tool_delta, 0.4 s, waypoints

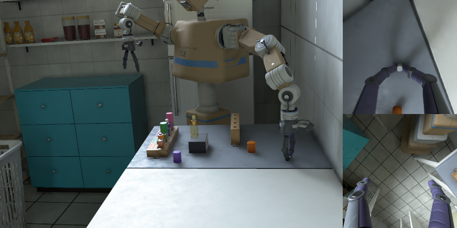R -244 310 2096, 0 100 0, 58 0 -82, 126, tips 0 -74 146, 0 74 147. L 396 565 1328, 0 100 0, -58 0 -82, 10, tips 0 14 146, 0 -13 147. Base. Camera 581, -2 27 96, 100 7 0

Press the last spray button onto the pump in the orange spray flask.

R500500500t500500500i500500500 L500500498500500500490t500492497i500511496 B500500500
